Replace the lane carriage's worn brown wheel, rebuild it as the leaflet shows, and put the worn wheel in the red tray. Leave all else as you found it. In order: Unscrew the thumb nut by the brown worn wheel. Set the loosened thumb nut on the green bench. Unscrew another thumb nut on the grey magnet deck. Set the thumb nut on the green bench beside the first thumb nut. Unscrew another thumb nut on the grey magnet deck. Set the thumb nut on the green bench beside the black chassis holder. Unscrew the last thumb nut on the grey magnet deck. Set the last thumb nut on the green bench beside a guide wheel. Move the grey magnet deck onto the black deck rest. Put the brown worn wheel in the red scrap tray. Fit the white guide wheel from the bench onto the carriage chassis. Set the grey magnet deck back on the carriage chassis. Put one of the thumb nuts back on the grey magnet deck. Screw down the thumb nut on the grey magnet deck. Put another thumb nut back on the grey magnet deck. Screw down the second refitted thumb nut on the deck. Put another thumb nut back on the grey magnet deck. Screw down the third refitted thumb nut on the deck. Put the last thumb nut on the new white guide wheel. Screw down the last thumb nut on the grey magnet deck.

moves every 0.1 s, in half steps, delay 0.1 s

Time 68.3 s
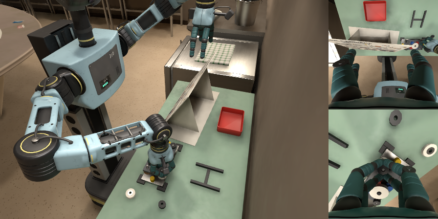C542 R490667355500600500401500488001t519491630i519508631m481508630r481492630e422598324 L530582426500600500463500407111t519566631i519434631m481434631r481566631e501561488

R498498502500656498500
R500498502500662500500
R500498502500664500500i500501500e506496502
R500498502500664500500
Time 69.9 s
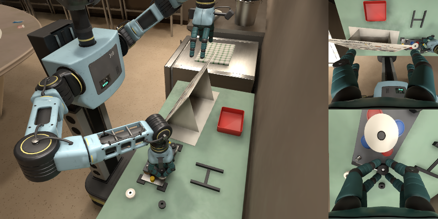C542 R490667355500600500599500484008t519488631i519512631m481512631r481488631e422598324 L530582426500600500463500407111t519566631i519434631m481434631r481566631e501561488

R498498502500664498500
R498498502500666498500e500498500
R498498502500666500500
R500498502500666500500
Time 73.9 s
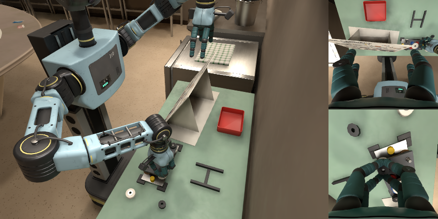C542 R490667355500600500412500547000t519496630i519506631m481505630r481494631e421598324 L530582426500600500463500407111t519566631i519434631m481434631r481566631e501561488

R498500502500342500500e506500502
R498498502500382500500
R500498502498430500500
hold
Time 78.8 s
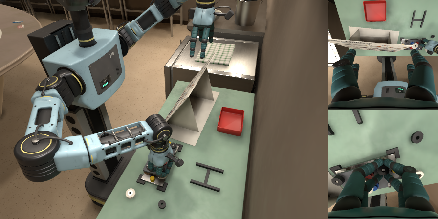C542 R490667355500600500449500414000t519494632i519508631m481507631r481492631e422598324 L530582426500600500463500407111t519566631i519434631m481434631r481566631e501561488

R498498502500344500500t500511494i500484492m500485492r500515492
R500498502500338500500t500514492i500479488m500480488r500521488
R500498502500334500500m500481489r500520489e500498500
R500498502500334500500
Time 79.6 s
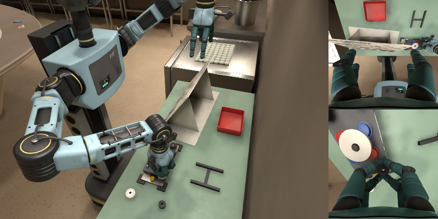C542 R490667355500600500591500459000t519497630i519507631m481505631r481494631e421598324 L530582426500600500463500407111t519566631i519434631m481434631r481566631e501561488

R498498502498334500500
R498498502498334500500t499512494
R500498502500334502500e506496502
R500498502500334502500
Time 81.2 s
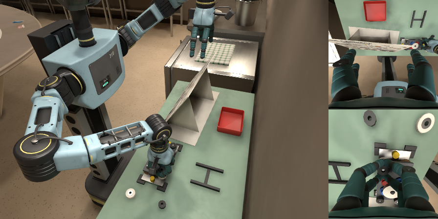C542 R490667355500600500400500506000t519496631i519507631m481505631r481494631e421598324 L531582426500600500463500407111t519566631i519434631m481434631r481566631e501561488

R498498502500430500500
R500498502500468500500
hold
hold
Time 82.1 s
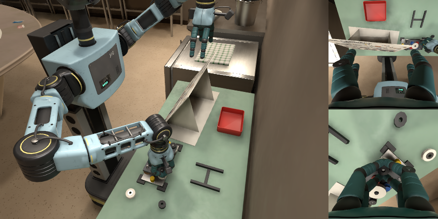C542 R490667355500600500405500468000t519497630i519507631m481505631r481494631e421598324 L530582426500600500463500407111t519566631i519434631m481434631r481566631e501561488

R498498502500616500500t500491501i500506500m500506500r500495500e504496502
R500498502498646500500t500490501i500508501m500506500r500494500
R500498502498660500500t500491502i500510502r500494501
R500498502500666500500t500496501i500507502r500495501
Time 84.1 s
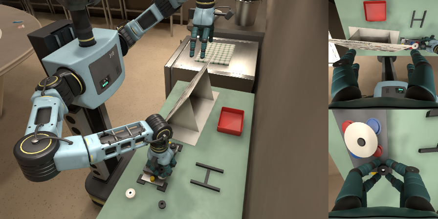C542 R490667355500600499579500438008t519488631i519512631m481512631r481487631e421598324 L530582426500600500463500407111t519566631i519434631m481434631r481566631e501561488

R498498502500660500500
R498498502500618500500
R500500502500570500500
hold
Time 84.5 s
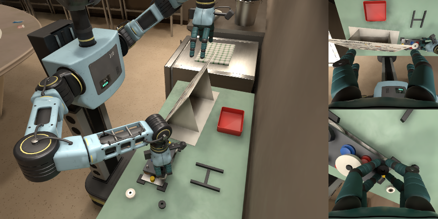C542 R490667355500600500513500401008t519488631i519512631m481512631r481487631e422598324 L530582426500600500463500407111t519566631i519434631m481434631r481566631e501561488

hold
R498498502
hold
R498498502500498500500t500505500i500496500m500495500r500505500
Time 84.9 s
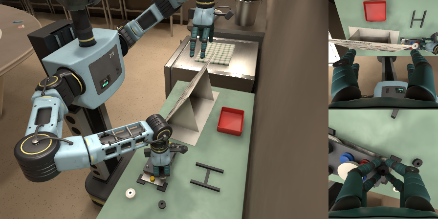C542 R490667355500600500505500400008t519488631i519512631m481512631r481487631e422599324 L530582426500600500463500407111t519566631i519434631m481434631r481566631e501561488

R498498502500488500500
R498498502500470500500t500506500i500496500r500505500
R498498502500430500500t500505500i500496500m500495500r500505500e500494500
R500498502500388500500i500496500m500496500r500504500
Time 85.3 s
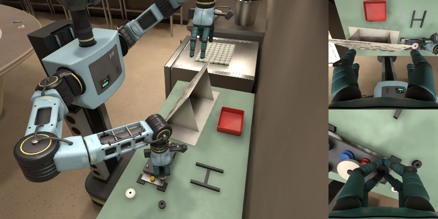C542 R490667355500600500518500402000t519494632i519509631m481508631r481492631e421599324 L531582426500600500463500407111t519566631i519434631m481434631r481566631e501561488

R500498502500356500500i500499500m500499500r500501500
R500498502500340500500t500506497i500492496m500493496r500509496
R498500502500334500500t500510494i500485492m500486492r500516491e500500500
R498500502500332500500t500513493i500480490m500482490r500520489
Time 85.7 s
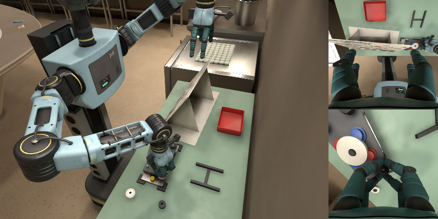C542 R490667355500600500582500443000t519496631i519508631m481505630r481493631e421599324 L530582426500600500463500407111t519566631i519434631m481434631r481566631e501561488

R500498502500332500500i500481490
R500498502500332500500e506498502
R500498502500332500500
R498498502498330500500m500483491
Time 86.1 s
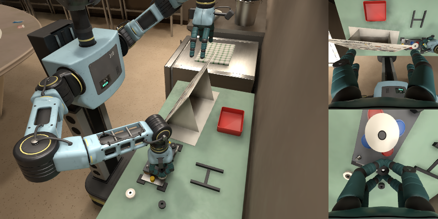C542 R490667354500600500596500528000t519497630i519507631m481505630r481494631e421598324 L530582426500600500463500407111t519566631i519434631m481434631r481566631e501561488

R498498502498330500500e504494502
R498498502498330500500
R498498502498332500500
R498498502500332500500
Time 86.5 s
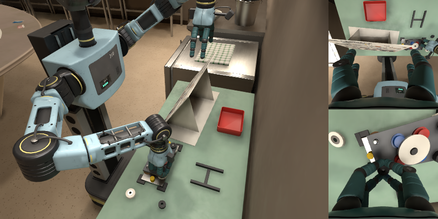C542 R490667354500600500538500593000t519497630i519507631m481505630r481494631e421598324 L531582426500600500463500407111t519566631i519434631m481434631r481566631e501561488

R498498502500332502500
R498498502498330502500e508500502
R498498502498330500500
R498498502498330500500
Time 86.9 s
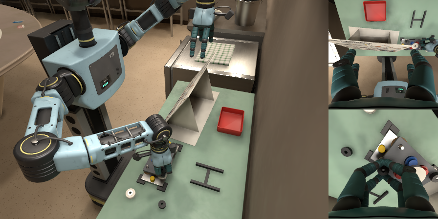C542 R490667355500600500452500588000t519497630i519507631m481505630r481494631e421598324 L531582426500600500463500407111t519566631i519434631m481434631r481566631e501561488

R498498502500332500500e504494502
R498498502500332500500
R498498502500332500500
R498498502500338500500
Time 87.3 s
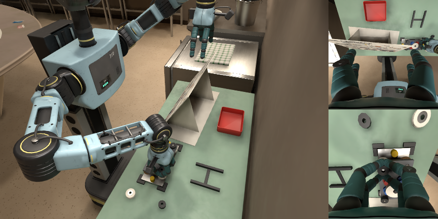C542 R490667355500600500402500518000t519497630i519507631m481504630r481494631e421598324 L531582426500600500463500407111t519566631i519434631m481434631r481566631e501561488

R498498502500380500500
R498498502500428500500
hold
Rt499510495i500484492m500486493r500517492
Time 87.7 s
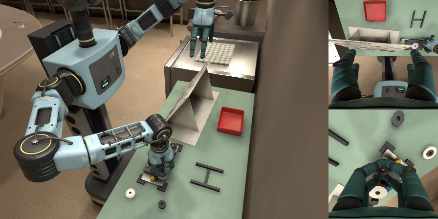C542 R490667355500600500406500467000t519497630i519507631m481504630r481494631e421599324 L531582426500600500463500407111t519566631i519434631m481434631r481566631e501561488

Rt499508496i500487493m500489494r500514493
hold
Rt500507496i500487494
R498496502t500501498i500494496m500496497r500506496
R498492502500504500500t500489500i500507499m500509500r500493499
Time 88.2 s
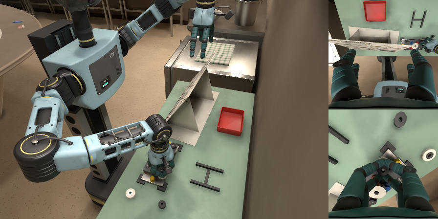C542 R490667355500600500406500465000t519496630i519508631m481505630r481494631e421599324 L531582426500600500463500407111t519566631i519434631m481434631r481566631e501561488

R500480502500526498500t500481501i500516501m500518501r500483500
R500468502498554498500t500482501i500517501m500518501r500483500e498484500
R500468502498590500500t500487501m500514501r500487501e504482502
R498478502500618500500t500495500i500506500
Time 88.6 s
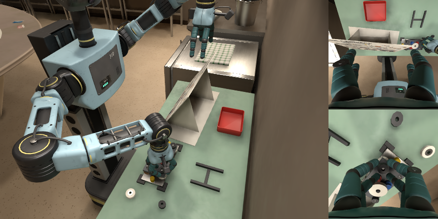C542 R490664355500600500402500480026t519478631i519521631m481520631r481480631e421597324 L530582426500600500463500407111t519566631i519434631m481434631r481566631e501561488

R498488502500640500500
R498494502500650500500m500501500
R498496502500656500500e506498502
R500498502500658500500
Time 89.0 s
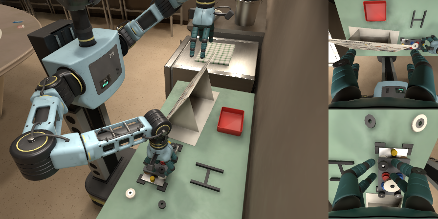C542 R490662354500600500413500550033t519476631i519524631m481524631r481476631e421597323 L531582426500600500463500407111t519566631i519434631m481434631r481566631e501561488

R500498502500658500500
R498498502500658500500e506498502
R498498502500658500500
R498498502500658498500
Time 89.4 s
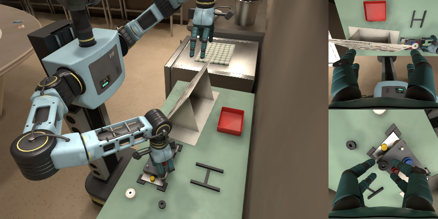C542 R490662354500600499479501598033t519476631i519524631m481524631r481476631e421596324 L531582426500600500463500407111t519566631i519434631m481434631r481566631e501561488

R498498502500658498500e500498500
R498498502500658498500
R500498502502658500500
R500498502502658500500e506498502
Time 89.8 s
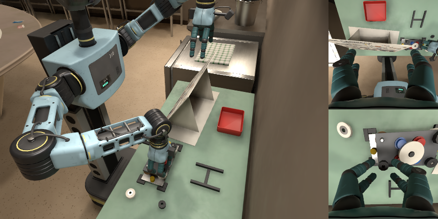C542 R490662354500600499558500581033t519476631i519524631m481524631r481476631e421596324 L530582426500600500463500407111t519566631i519434631m481434631r481566631e501561488

R500498502502658500500
R498498502500658500500
R492498496494648500500e500496500
R486498490488638500500e504494502
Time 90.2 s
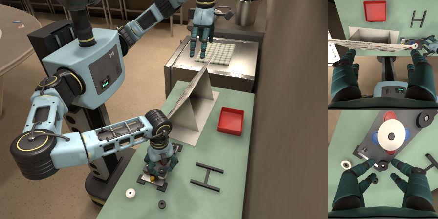C542 R490662355500600500599500511033t519476631i519524631m481524631r481476631e421596324 L531582426500600500463500407111t519566631i519434631m481434631r481566631e501561488

R483498485484628503500e506492502
R483498485484620505500e512492504
R486504492488600506500e514496505
R488514496492580504500e514502505
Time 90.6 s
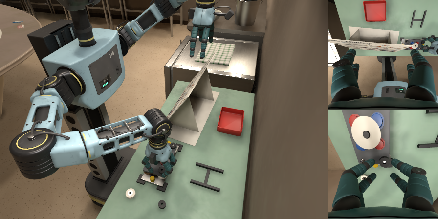C542 R488662352496600494584500446033t519476631i519524631m481524631r481476631e422595324 L530582426500600500463500407111t519566631i519434631m481434631r481566631e501561488

R492520502496560502500e510508502
R494524504498544502500e510510502
R496520504500528500500e508506502
hold
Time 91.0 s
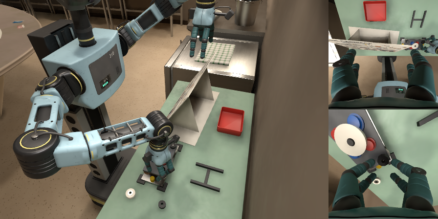C542 R487665352492599493562500422033t519476631i519524631m481524631r481476631e423596324 L530582426500600500463500407111t519566631i519434631m481434631r481566631e501561488

hold
hold
hold
Rt500506500i500495500m500494500r500506500
Rt500510500i500490500m500490500
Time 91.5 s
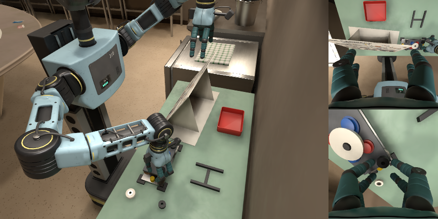C542 R487666352492599494559500419033t519476631i519524631m481524631r481476631e423596324 L530582426500600500463500407111t519566631i519434631m481434631r481566631e501561488

R498498504t500505500m500493500
Rt500502500i500495500m500495500r500506500
Rt500502499i500498499m500499499r500502499
Rt500508497i500491496m500492497r500508497
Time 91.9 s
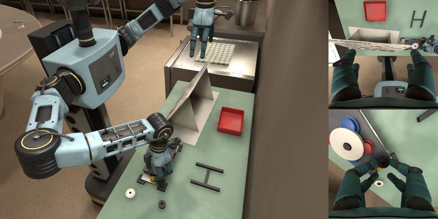C542 R487666352492599494559500419022t519481632i519519632m481516631r481483631e423596324 L530582426500600500463500407111t519566631i519434631m481434631r481566631e501561488

R500498502498494500500t500512496i500483493m500486494r500514494
R504498498498456500500t500514495i500479492m500483493r500517493
R510498494498410500500
R514498493500374500500i500479492
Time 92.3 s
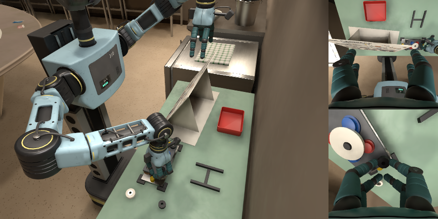C542 R487666352492599493567500425020t519483631i519518631m481506627r481494627e423596324 L530582426500600500463500407111t519566631i519434631m481434631r481566631e501561488

R518498493500354500500r500507497e498498500
R520498497500348500500e498496500
R522496501498346500500e498496500
R522496507498346500500e498496500
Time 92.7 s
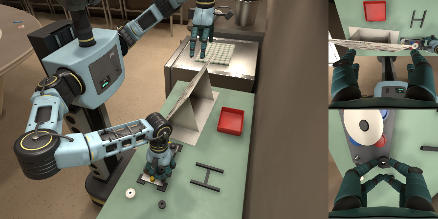C542 R490666350499599490600500491019t519483631i519518631m481506627r481494627e422596324 L530582426500600500463500407111t519566631i519434631m481434631r481566631e501561488

R520498511498344500500
R517498515500344500500
R515498519500344500500
R511498520500344500500e494502498
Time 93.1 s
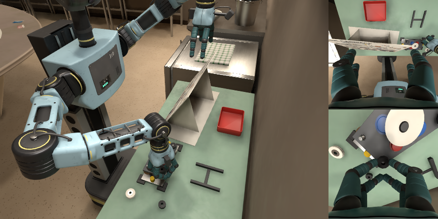C542 R493666351507599492575500567019t519483631i519518631m481506627r481494627e421596324 L530582426500600500463500407111t519566631i519434631m481434631r481566631e501561488

R507498522498344500500e500502500
R503496524498346500500e500500500
R499494524498352500500
R497494518500390500500
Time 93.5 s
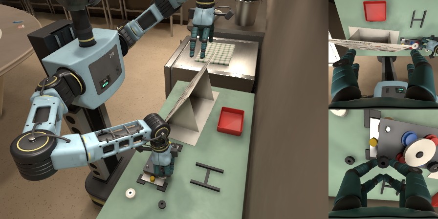C542 R495666355510599499502500600019t519482631i519518631m481506627r481494627e421596323 L530582426500600500463500407111t519566631i519434631m481434631r481566631e501561488

R498494512
hold
hold
hold
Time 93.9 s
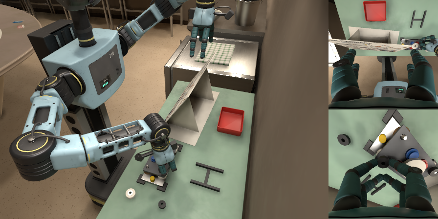C542 R495665356510599503465500594019t519483631i519518631m481506627r481494627e420597323 L530582426500600500463500407111t519566631i519434631m481434631r481566631e501561488

hold
R498484502
R502470496500506500500
R525466459500538500500
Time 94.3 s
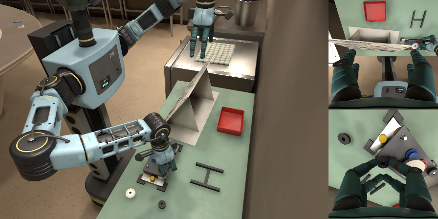C542 R495664356510599504465500594019t519483631i519518631m481506627r481494627e420596323 L531582426500600500463500407111t519566631i519434631m481434631r481566631e501561488

R551474416500576500500e520490507
R572492383500604500500e534494511
R575514375500612500500e545498516
R558550400498588498500
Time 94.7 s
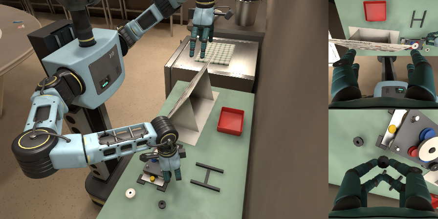C542 R503661342510600500508499600019t519483631i519518631m481506627r481494627e424595325 L530582426500600500463500407111t519566631i519434631m481434631r481566631e501561488

R534580435498558498500
R515590469496530498500
R505582486
R500556496
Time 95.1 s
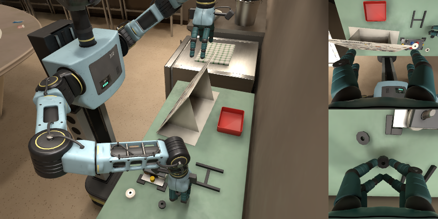C542 R508673333509600497533500594019t519483631i519518631m481506627r481494627e429599326 L530582426500600500463500407111t519566631i519434631m481434631r481566631e501561488

R498532500
hold
hold
hold
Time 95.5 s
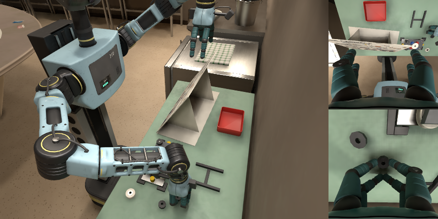C542 R508678333510599496533500594019t519483631i519518631m481506627r481494627e429601326 L530582426500600500463500407111t519566631i519434631m481434631r481566631e501561488

hold
R500496502t500510497i500484494m500495498r500505498
Rt500503499i500495498m500498499r500502499
R500494502t500499500i500501500m500501500r500499500
R498488502t500497500i500503500m500503500r500497500
R498458502t500495500i500505500m500505500r500495500
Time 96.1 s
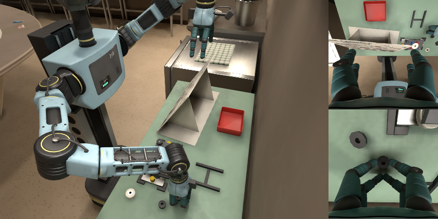C542 R508677333510599496533500594022t519481631i519520631m481507627r481492627e429601326 L531582426500600500463500407111t519566631i519434631m481434631r481566631e501561488

R498426508500502500500t500493500i500507500m500512502r500488502
R497402530500510500500t500496500i500504500m500514503r500487503e494462500
R494398558500520500500m500512503r500489503e502456504
R491422594500532500500m500508502r500493502
